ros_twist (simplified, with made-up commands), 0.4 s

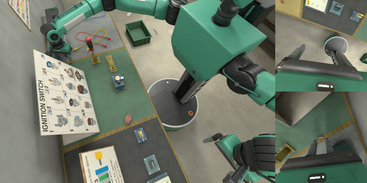R 729 -441 46, 0 0 -100, 84 -54 0, 29. L 372 422 255, 0 0 -100, 0 -100 0, 110. Base. Camera 631 279 765, -24 -37 -90, -87 49 3

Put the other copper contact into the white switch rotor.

right_twist: {linear: {x: 0.002, y: 0.002, z: -0.005}, angular: {x: 0.00, y: 0.00, z: 0.00}}
right_gripper: {position: 0.029}
left_twist: {linear: {x: 0.000, y: 0.000, z: 0.000}, angular: {x: 0.00, y: 0.00, z: 0.00}}
left_gripper: {position: 0.110}
cmd_vel: {linear: {x: 0.000, y: 0.000}, angular: {z: 0.000}}
